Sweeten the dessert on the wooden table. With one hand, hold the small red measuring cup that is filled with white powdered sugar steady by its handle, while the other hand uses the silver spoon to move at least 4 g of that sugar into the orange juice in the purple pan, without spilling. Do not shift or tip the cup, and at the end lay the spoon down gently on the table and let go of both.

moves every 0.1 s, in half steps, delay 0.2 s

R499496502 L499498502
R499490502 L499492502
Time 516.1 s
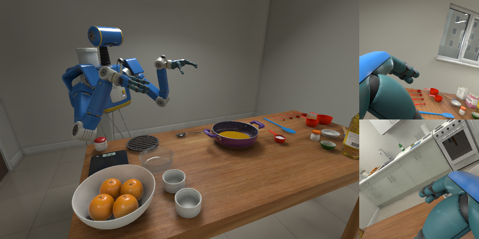C522 R457546472596526514512507401096t515488623i521606624m504606625e370603471 L512539577562543434421534448096t515512623i521394624m504394625e459605625

R499478502e503482499 L499478502e501480498
R499462502e500464500 L498460503e500464500
R496452502e497454501 L496452502e497454501
R495456504e496458502 L496456502e495460504
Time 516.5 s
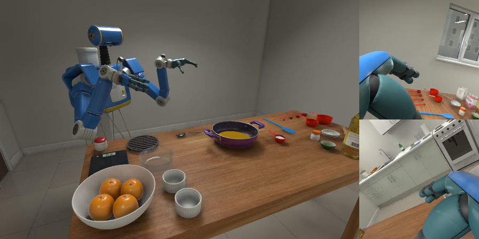C522 R457543472596526514512508401096t515488623i521606624m504606625e371602471 L512536576562543434421534448096t515512623i521394624m504394625e459603625

R496468502e496472502 L499470502e496472502
hold
hold
hold
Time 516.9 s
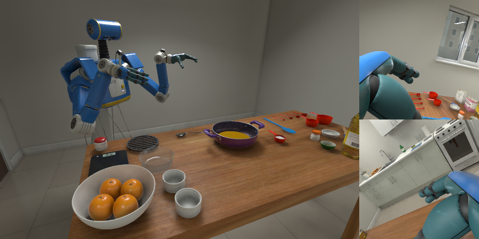C522 R457536473596526514512507401096t515488623i521606624m504606625e370594471 L512529577562543434421534448096t515512623i521394624m504394625e459595625

R499496502
L496496502
hold
Li499500500m500507500
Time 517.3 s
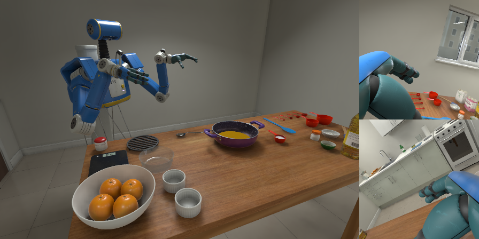C522 R457536472596526514512508401096t515488623i521606624m504606625e370594471 L512529577562543434421534448096t515512623i521394624m504394625e459595625

Li497500500m500533494
Li495500500m501555473
Li495500500m502550457
Lm502527461
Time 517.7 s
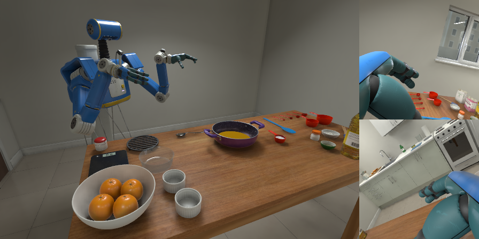C522 R457536472596526514512508401096t515488623i521606624m504606625e370594471 L512529577562543434421534448091t515512623i519394624m504417623e459595625

Lm501508478
Lm500502492
Lm500501495
hold
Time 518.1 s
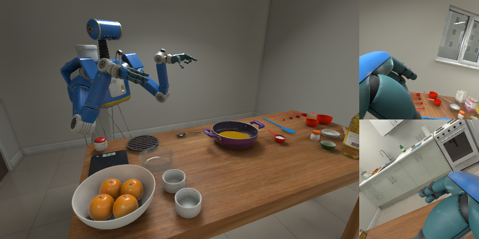C522 R457536472596526514512508401096t515488623i521606624m504606625e370594471 L512529577562543434421534448072t515512623i515395624m506456579e459595625

hold
Lm500500499
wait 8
R470508497498500512500t500505501i500495501m500494500 L490504485514512496500t500495502i500510502
R443516491495502525500t500512501i500488501m500488500 L482510471524522495500t500488502i500517502
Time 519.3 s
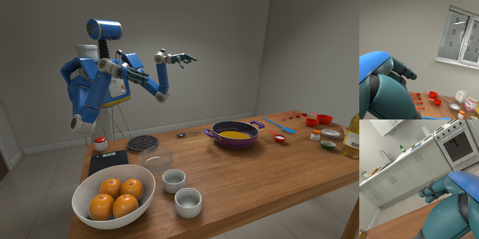C522 R457536472596526514512508401096t515488623i521606624m504606625e370594471 L512529577562543434421534448072t515512623i515395624m506457575e459595625

R443514491495502525500t500513501i500486501m500488500 L482512471524520495500t500489501i500516501
R465506494496500516500t500512500i500489500m500488500 L485506482515512497500t500488500i500511500
R481504496497500510500t500512500i500489500m500488500e485490489 L493504489511508497500t500491500i500511500
R485504498498500508500t500512500i500489500m500488500e476482482 L496502491508508498500t500489500i500511500
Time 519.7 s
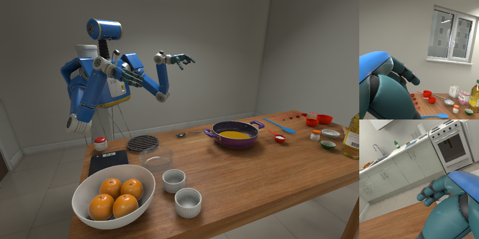C522 R449539471592537512511507401081t515499624i521594626m504596625e366592468 L509531572556549434418541460054t515502625i515410626m506457575e459595627

R484504500501500507500t500513500i500489500m500488500e468474475 L493502492508508498500t500489500i500511500
R481500494499502506500t500511500i500488500m500488500e433448455 L491500492508508498500t500490500
R480496491495502504500t500510500i500488500m500488500e384394434 L492500491508508498500t500491500i500506500
R481500496496500507500t500509500i500487500m500488500e350338428 L492502491508508498500t500491500i500505500
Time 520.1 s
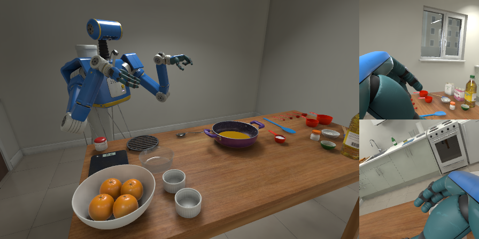C522 R446541470590543512510506401053t515513625i521580626m504581625e362589465 L508533570554553434417545468035t515490625i515423626m506457575e460595629

R480506502500498509500t500509500i500489500m500488500e362330451 L492502491508508498500t500498499i500506499
R480506502502498508500t500510500m500495500e392354480 L491502492508508498500t501486497i502517496m500500498
R480504502502498508500t500504500m500495500e422384499 L493504492508508498500t500497499i500504499m500500499
R470508497498498515500t500504500e420388512 L489508480517516494500t501486497i501511497m500500498
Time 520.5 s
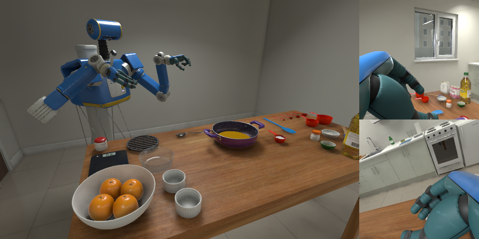C522 R442542469588547510509505401026t515525625i521565626m504566626e338563454 L507533568551556435416548475021t515480625i515430625m506457574e460594630

R451514493496498523500t500502499i500497499m500498499e420406523 L481514464527524490500t499503501i498491502m500500501e505494512
R436518491496498528500t501509498i500493498m500496499e426436529 L473518455533532487500e510488522
R424524489496496532500t500502500i500500499m500499500e433472533 L467524444538538482500
R418528483495494536500i500502501m500501501e435492534 L465526436542544478500
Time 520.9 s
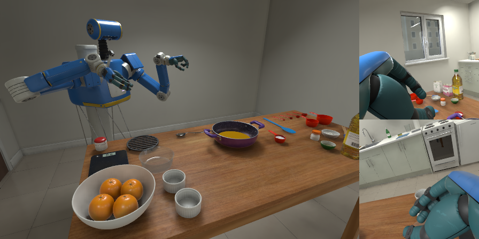C522 R436544468583555511510505401016t515531624i521561626m504561625e321542456 L505536563547561436416553489007t516470622i516440623m506457573e461593631

R412532480496492539500i500504501m500502500e436510535 L462530430544548475500i500499500
R412530480496492539500m500501500e446526527 L459530431544548475500
R411530482497490537500e456538528 L457532430541550473500
R411530482497490537500 L457532427539550472500
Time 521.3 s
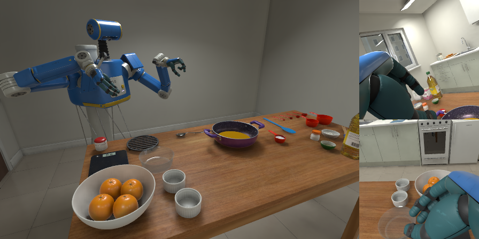C522 R420551465567573512512505401013t515533624i521561625m504561625e308540462 L498542551540572443427562528017t515476624i515431625m506457574e464589636

R411534482498488536500 L456536424537552471500
R412532480498486536500 L454534423534552469500
R412534480500486537500 L452536422532552468500
R412532480501484535500 L452536422529552466500
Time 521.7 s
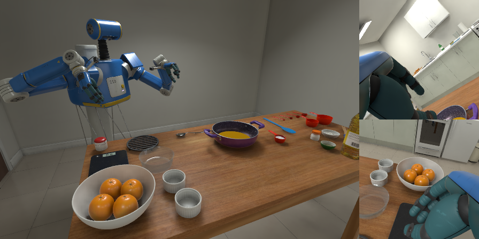C522 R402558461547587515518507402013t515533624i521561625m504561625e299548468 L489549537537579452454561565018t515476624i515431625m506457574e468583636

R411534482502484533500 L452538419527554465500
R411534482500482532500e460516542 L449540416525556464500
R411534482500482532500e462510543 L446542414522556462500
R411534482503480532500e465508542 L446542414519556463500
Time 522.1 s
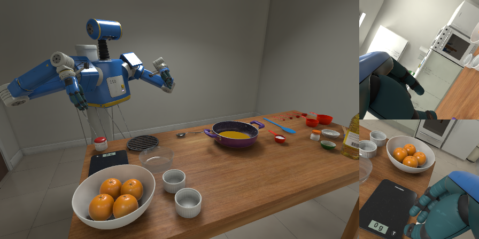C522 R384565457524595519526513404013t515533624i521561625m504561625e292554475 L480557521539580455494551586018t515477624i515431625m506457574e472577631

R411534482504480530500e466508543 L445544411516556461500
R411536482504478530500 L444546408513556461500
R414534481503478527500 L442546407510554462500
R414534481506478526500 L444546408506552465500
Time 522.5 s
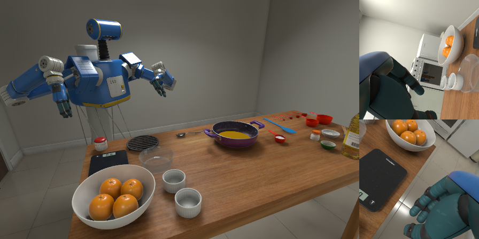C522 R366573453501597523535521409013t515533624i521561625m504561625e284557484 L470566504542576451538534586018t515477624i515431625m506457574e474570621

R413534483506476526500 L446544414504548465500
R413534483506476526500 L448542417500544468500
R419532484505476524500 L452536427498538471500
R431526488505480519500 L461532439498530476500
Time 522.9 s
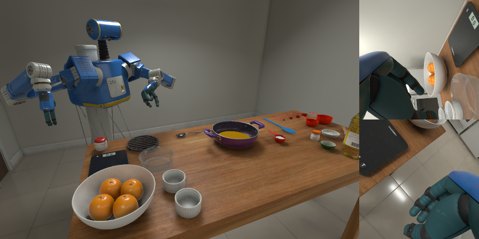C522 R348580449480595525544531416013t515533624i521561625m504561625e279558493 L460575485541569441572516568018t515477624i515431625m506457574e473564607

R457516494503486511500 L477518464499518486500
R484504500
R500496504499500502500
L500496504498500499500
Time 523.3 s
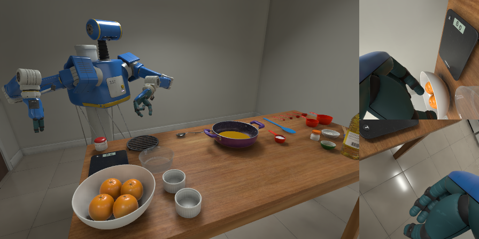C522 R334586446465590524550540423013t515533624i521561625m504561625e275557499 L452582472539562432586503552018t515477624i515431625m506457574e470562596

R501496503
hold
hold
hold
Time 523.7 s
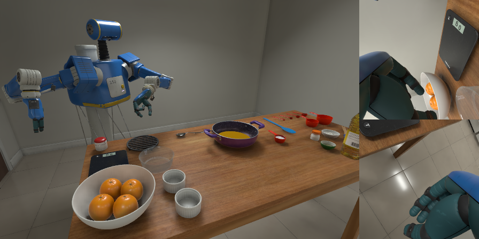C522 R334586446464590524550540423013t515533624i521561625m504561625e275557499 L452581472539561431586503551018t515477624i515431625m506457574e470562596

L500496504
R500494504 L499494506
hold
hold
R498496503
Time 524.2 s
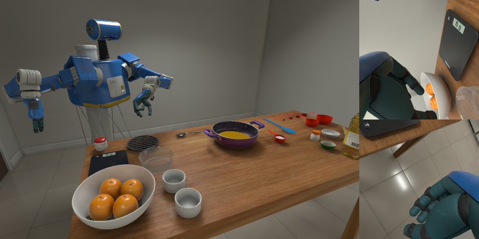C522 R334586446464590524550540423013t515533624i521561625m504561625e275557499 L452581473539561431586503551018t515477624i515431625m506457574e470562596

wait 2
B501501500
B503503499
B507507498
B511512497
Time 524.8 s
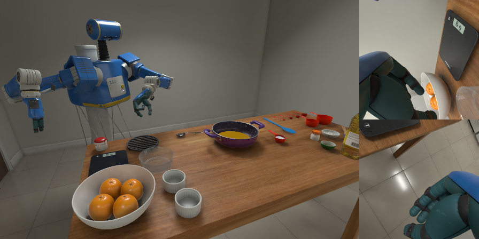C522 R334585446464590524550540423013t515533624i521561625m504561625e275557499 L452581473539561431586503551018t515477624i515431625m506457574e470562596

B514516496
B518520495
B522524494
B525527492
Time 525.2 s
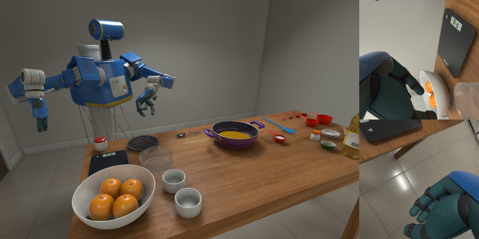C522 R339586449465590525549540423013t515533624i521561625m504561625e280557502 L456581474538562431586503550018t515477624i515431625m506457574e476562598

B528530491
B532534491
B535537491
B538540489
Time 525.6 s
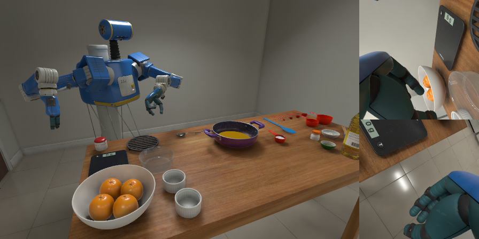C522 R350585455465590525547540422013t515533624i521561625m504561625e292557509 L468581478537561430587503549018t515477624i515431625m506457574e490562601

B540543488
B543546488
B545549488
B547550487
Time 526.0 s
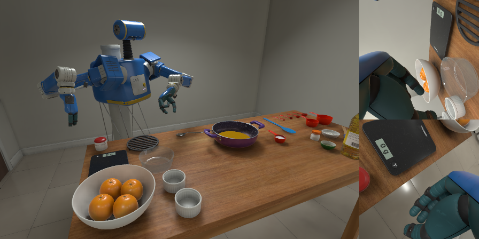C522 R366586464466590526545540420013t515533624i521561625m504561625e311557520 L485581483535561429589503546018t515477624i515431625m506457574e511562606

B548551486
B551553485
B551555485
B551555486
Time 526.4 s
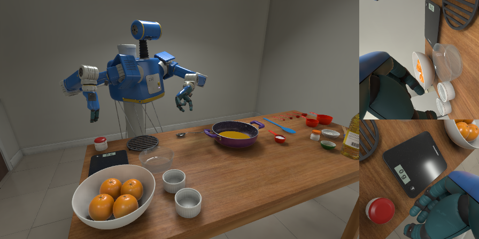C522 R388585474467590527542540419013t515533624i521561625m504561625e334557532 L508581489532561428590503542018t515477624i515431625m506457574e538562610

B553557485
B554557485
B554557485
B553556485
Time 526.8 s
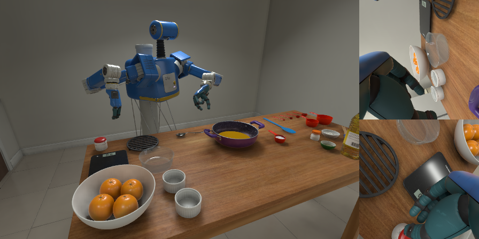C522 R412585485468590529538540417013t515533624i521561625m504561625e361557545 L532581494529561427592503539018t515477624i515431625m506457574e568562614

B553556485
B552555485
B551554485
B548552486
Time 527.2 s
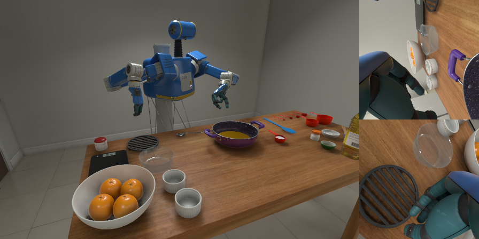C522 R438585494469590530535540415013t515533624i521561625m504561625e389557557 L559581499525561425594503534018t515477624i515431625m506457574e599562617

B548551487
B547550487
B544547487
B542545488
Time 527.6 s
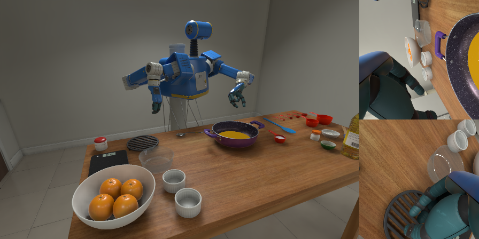C522 R462585502471590532531540414013t515533624i521561625m504561625e416557567 L582581502522561424595503530018t515477624i515431625m506457574e628562618

B540542489
B537539490
R499498502 B533536490
B530532491
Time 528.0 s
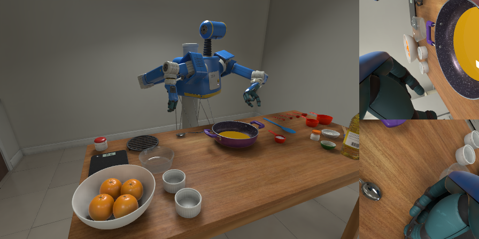C522 R484585508472590532528540413013t515533624i521561625m504561625e440557574 L604581503520561424596503527018t515477624i515431625m506457574e653562618

B527529492
B524526493
B520522494
B517518495
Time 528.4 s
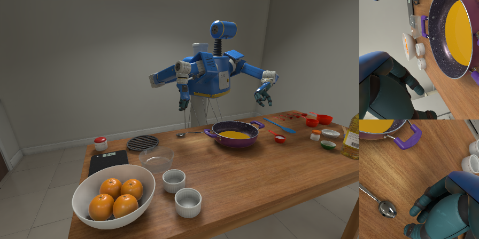C522 R499585512472590533526540412013t515533624i521561625m504561625e457557579 L619581504518561423597503525018t515477624i515431625m506457574e671562617

B513514497
B509510498
B505506498
hold
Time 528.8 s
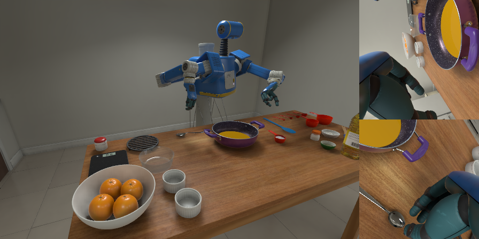C522 R508585514473590534524540412013t515533624i521561625m504561625e467557582 L628581505516561423597503523018t515477624i515431625m506457574e681562617

hold
hold
hold
hold
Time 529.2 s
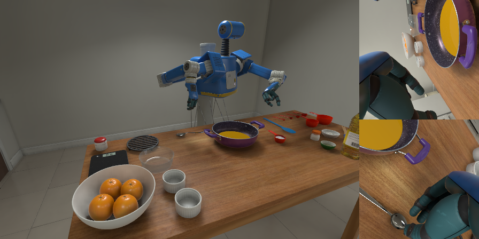C522 R509585515473590534524540412013t515533624i521561625m504561625e469557583 L629581505516561423597503523018t515477624i515431625m506457574e683562617

hold
hold
hold
R505540503500502500500e507532504 L505532503
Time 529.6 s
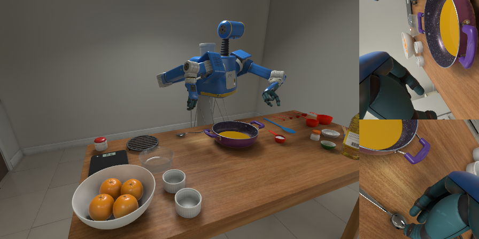C522 R509586515473590534524540412013t515533624i521561625m504561625e469557583 L629581504516561423597503523018t515477624i515431625m506457574e683562617

R510582503500504500500e514562512 L510568503
R514610503e515566518 L514592503
R514606503 L513588501
R513600505497498501500 L512582502
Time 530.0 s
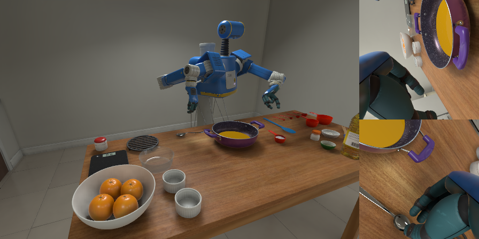C522 R510593515474590534523541412013t515533624i521561625m504561625e470562584 L630588505516562423597503523018t515477624i515431625m506457574e683566618

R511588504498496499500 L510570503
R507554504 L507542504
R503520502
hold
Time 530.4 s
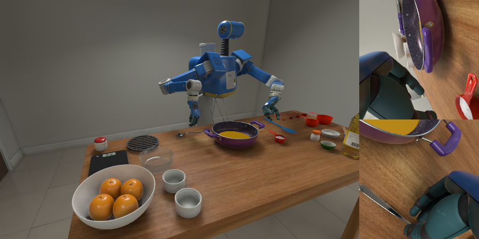C522 R513613515473590534524540412013t515533624i521561625m504561625e472570587 L633604505516561423597503523018t515477624i515431625m506457574e681574621

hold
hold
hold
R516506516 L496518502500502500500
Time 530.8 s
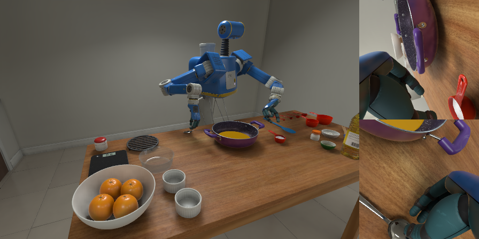C522 R513616515473590534524540412013t515533624i521561625m504561625e472571587 L633606505516561423597503523018t515477624i515431625m506457574e681575621

R533514530 L492538502
R544518539 L490548501500502500500
R543518538 L493542501
R533522530 L494538503500502500500
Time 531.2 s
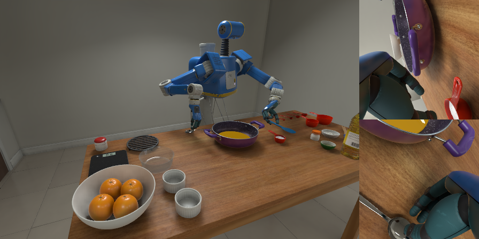C522 R516618518473590534524540412013t515533624i521561625m504561625e473572588 L632610505516562423598503522018t515477624i515431625m506457574e680576621

R522528522 L496532502
R510528510 L499524502
R503524506500500500500 L499520502
R497520505 L499516502
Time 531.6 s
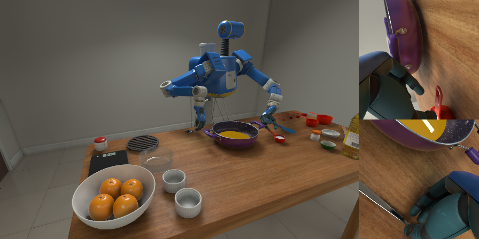C522 R523623523473590534524540412013t515533624i521561625m504561625e474575590 L631618504515562423598503521018t515477624i515431625m506457574e677580621

R496516507 L498512503
R496508507
hold
L500498500
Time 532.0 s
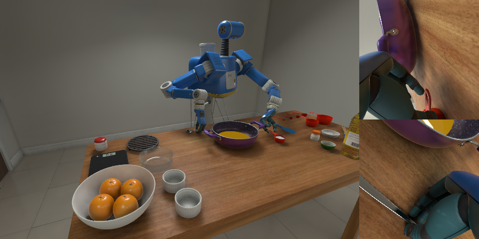C522 R523627524473590533524540412012t515533624i521559625m504561625e474576591 L631622504515562423598503521018t515477624i515431625m506457574e676582621

Ri500503502
Ri500504502
R498500503i501505502
R499496502500500500500
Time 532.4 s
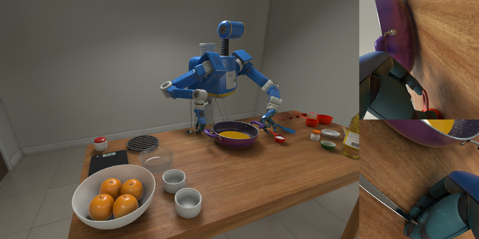C522 R523627524473591533524540411012t515533624i521558624m504561625e474576591 L631623504515562423598503521018t515477624i515431625m506457574e676582621

R505492503i501506501
R514492508i500506501
R515494511502498501500i500505501
R508500509
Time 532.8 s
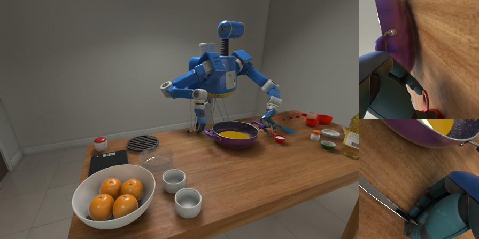C522 R524627524474591533524539411014t515533624i522562626m504561625e474576591 L631623504515562423598503521018t515477624i515431625m506457574e676582621

R501504507
R499508506i500501500
R499510506
hold
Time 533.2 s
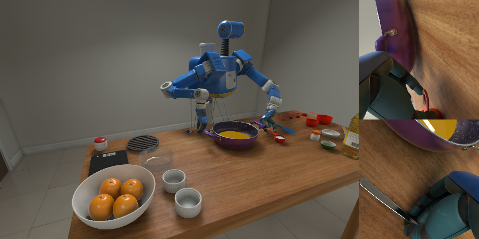C522 R525627525473590533525540412014t515533624i521562626m504561625e474576590 L631623504515562423598503521018t515477624i515431625m506457574e676582621

hold
R497504505i501504502
hold
Rt500505500i501499501m500495500
R496500507i500497501
R496498507t500505500i500496500m500495500
R497496505t500505500i500496500m500495500
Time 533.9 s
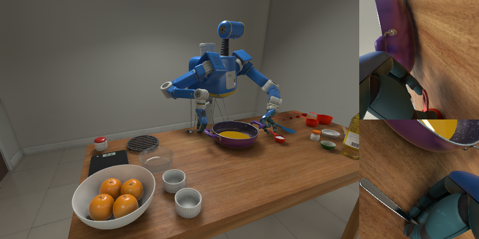C522 R525627525473591533525540412011t515534625i521559625m504560625e475577591 L631623504515562423598503521018t515477624i515431625m506457574e676582621

R498496503t500500499i500501500m500495500
Rt500503499i500499500m500499500
Rt501514495i499492497m500497498
Rt502525490i499484494m500494496
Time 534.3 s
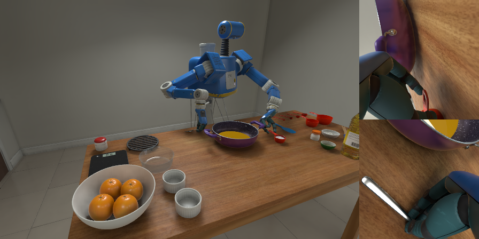C522 R525627526473590534525540412003t515537625i521556626m504554626e474576591 L631623504515562423598503521018t515477624i515431625m506457574e676582621

Rt503530485i498480490m501491494
Rt503527487m501491495
Rt503527487
Ri496482491
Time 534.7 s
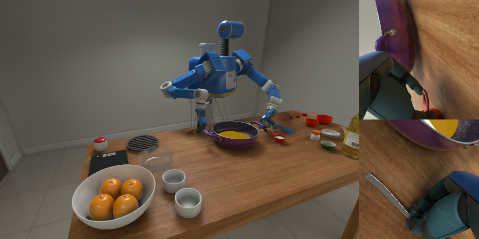C522 R525627526473590534525540412000t516541623i522553625m504553625e474576591 L631623504515562423598503521018t515477624i515431625m506457574e676582621

R501492503 Lt500495500i500505500
R499482502 L499496502
R498470503 Li500505500
R498462503 L499496502t500497500i500505500
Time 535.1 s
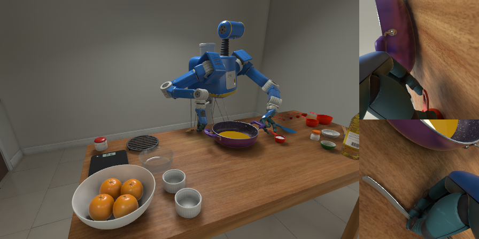C522 R525627526473590534525540412000t516541624i521553625m505553624e474576591 L631623504515562423598503521016t515476624i515431625m506457574e676582621

R501454503 Lt500497500i500504500
R501446503 Lt500497500
R501452503 Lt500501500
Lt501497499i501505498m500500499
